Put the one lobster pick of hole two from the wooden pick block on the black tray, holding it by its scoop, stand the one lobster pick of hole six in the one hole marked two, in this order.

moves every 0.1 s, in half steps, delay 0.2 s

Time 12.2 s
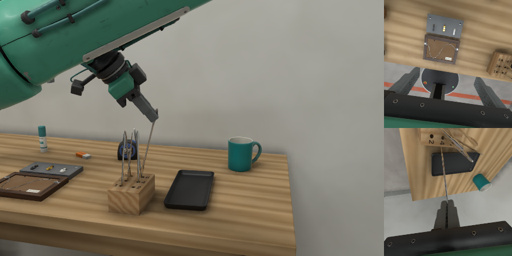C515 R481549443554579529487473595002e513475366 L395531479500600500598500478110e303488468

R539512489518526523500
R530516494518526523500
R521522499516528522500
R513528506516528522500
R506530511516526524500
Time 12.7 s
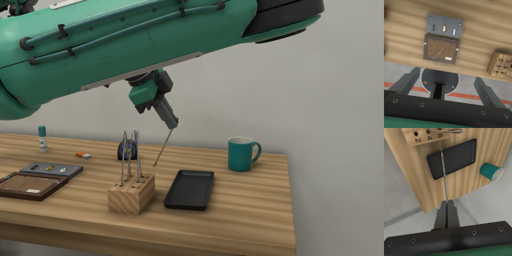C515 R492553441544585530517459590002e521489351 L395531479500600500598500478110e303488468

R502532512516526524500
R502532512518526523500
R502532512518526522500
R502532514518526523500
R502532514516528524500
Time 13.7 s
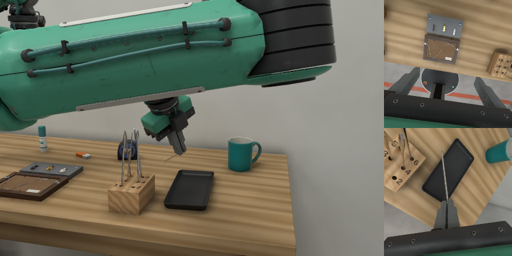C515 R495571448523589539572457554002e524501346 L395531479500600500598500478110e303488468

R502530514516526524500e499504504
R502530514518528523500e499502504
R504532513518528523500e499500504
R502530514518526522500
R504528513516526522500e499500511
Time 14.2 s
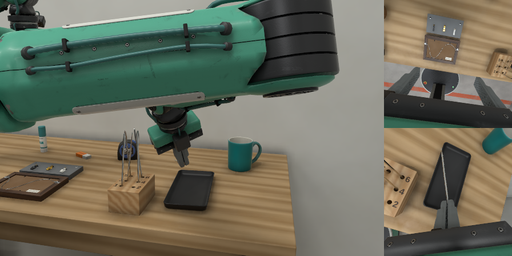C515 R496580452516586548591468528002e524504345 L395531479500600500598500478110e303488468

R504528513516526524500e499498511
R505528515518526523500e499494515
R502530514518526523500e498498520
R504526513515526520500e500500519
R503524510513522519500e499502517
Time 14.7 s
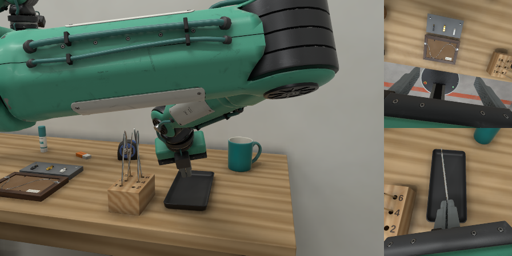C515 R498588456511581557599486501002e524504346 L395531479500600500598500478110e303488468

R502516508511516515500e499498515
R501510504508510510500e499498511
Re499498511
R497498499502502499500
hold
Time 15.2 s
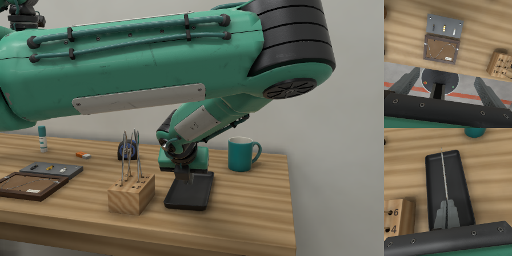C515 R499593459509577563599500485002e524504349 L395531479500600500598500478110e303488468

R497498499
R497498499500500500500
R497502499
R497508499
R497520499
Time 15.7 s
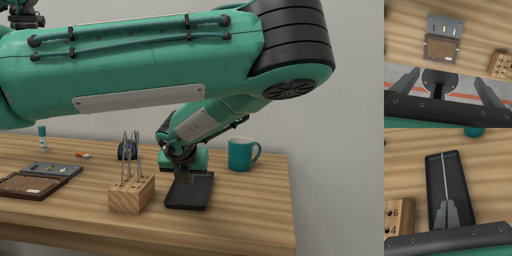C515 R499594459510577563599500485002e524505349 L395531479500600500598500478110e303488468

R497530497e498498526
R495534497e497494530
R495532497e497496530
R497526497
R499520496
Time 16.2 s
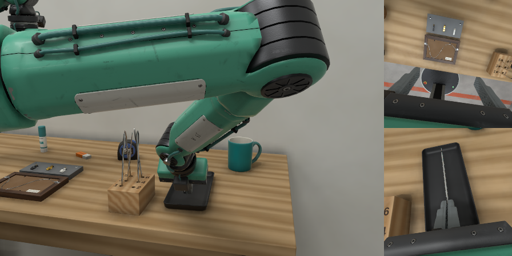C515 R499601459510577563599500485002e524505353 L395531479500600500598500478110e303488468

R497510497
R497504499500500500521
hold
hold
hold
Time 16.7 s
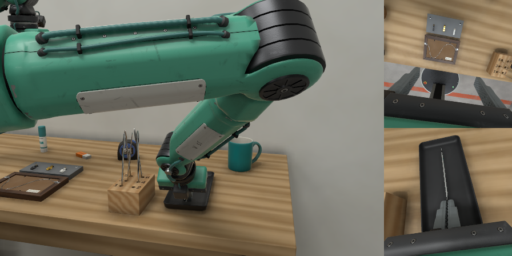C515 R499605458510577563599500485014e524506356 L395531479500600500598500478110e303488468

hold
hold
hold
hold
hold
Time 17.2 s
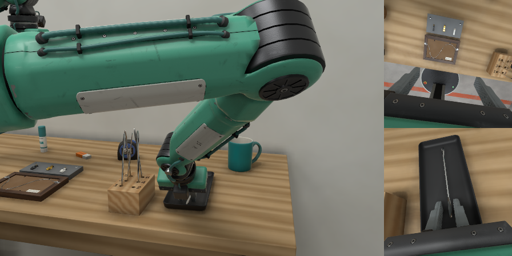C515 R499605458510577563599500485023e524506356 L395531479500600500598500478110e303488468

hold
R497488499
R497474497
R492454496496500501500
R486434496492500501497
R480416496487500498500
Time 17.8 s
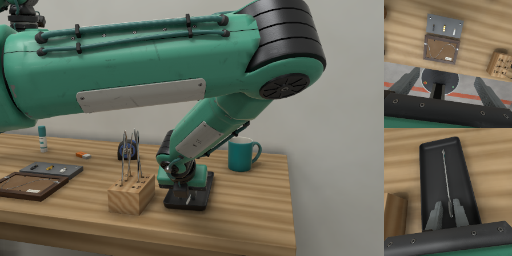C515 R499603458510577563599500485023e524505355 L395531479500600500598500478110e303488468

R472406492480500498500e478412516
R466400492477502499500
R463396491475502500500
R463394489473502501500
R461396490473500501500
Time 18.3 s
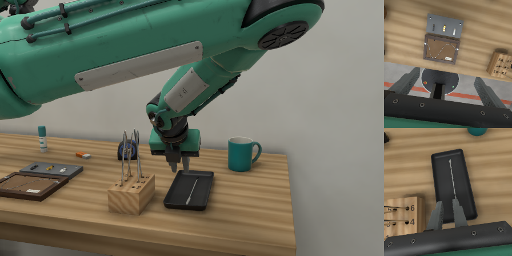C515 R493582457510585553599498484020e520488355 L395531479500600500598500478110e303488468

R460404492472500499500
R456414500470500499500
R445436512470502499500
R434462524468502500500
R427490534468502500500e455484607
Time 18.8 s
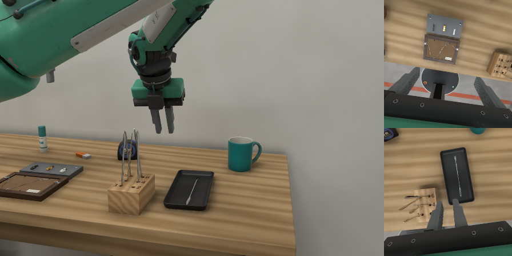C515 R484557456510595531599494484020e510467360 L395531479500600500598500478110e303488468

R428506536473500501500e472518608
R444512529479500501500e486532585
R464508518487500500500e485520557
R481502506
R492498501498500501500
